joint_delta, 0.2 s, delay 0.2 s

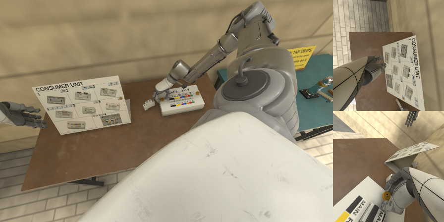R joints 52 78 -108 96 -4 16 58, 493 -379 77, 2 0 -100, 43 90 1, 32, tips 15 26 134, 26 75 136, 7 75 135, -11 43 71. L joints 42 38 -20 101 -116 92 -50, 617 83 353, 15 -88 -45, -27 -48 84, 40, tips 30 -104 101, 29 -155 104, 5 -166 111, -19 -156 105. Torso joints 933. Base. Head -43 58. Camera 103 -48 757, 38 -36 -85, -69 -73 0

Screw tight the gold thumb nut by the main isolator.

R628383383293317864338501t500499500r500500500 L500500501501501500500500t500500500i500500500m500501501r500500500 B500500500
